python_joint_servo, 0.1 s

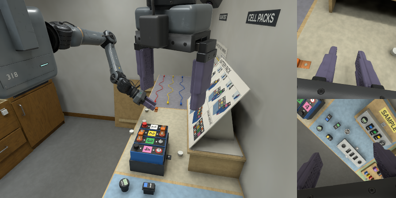R joints 134 12 -139 62 -77 56 -110, 603 -217 453, 2 6 -100, 85 -53 -1, 94. L joints 65 77 -121 120 27 -42 -100, 470 362 85, 82 2 -58, 3 -100 0, 36. Torso joints 775. Base. Camera 621 -468 563, -19 87 -45, 98 20 -2
right.servo_j([2.332, 0.217, -2.423, 1.086, -1.346, 0.971, -1.916])
right.gripper.move(0.094)
left.servo_j([1.142, 1.340, -2.112, 2.095, 0.465, -0.735, -1.741])
left.gripper.move(0.036)
torso.move(0.775)
base.move(0.000, 0.000, 0.000)

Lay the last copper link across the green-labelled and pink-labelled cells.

left.servo_j([1.112, 1.389, -2.110, 1.988, 0.462, -0.590, -1.700])
